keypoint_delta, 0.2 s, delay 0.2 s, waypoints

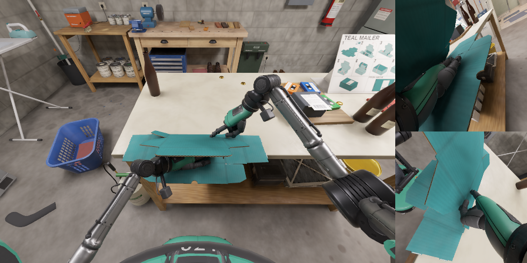R 155 430 367, 30 95 -3, -95 30 10, 0, tips 32 81 83, 19 145 95, 6 40 64, -10 38 59, -21 37 55. L -10 532 285, 35 93 15, -76 37 -54, 30, tips 55 -104 74, 27 -143 97, 4 -153 102, -17 -144 97, -40 -123 84. Base. Head 0 45. Camera 1385, 0 74 67, 100 0 0

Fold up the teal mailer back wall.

R495513500512494499513496498t500500500i510491510m500500500r500500500l501500500 L503514509500497488478514474t501499500i500500500m499511512r493520517l500500501 B500500500
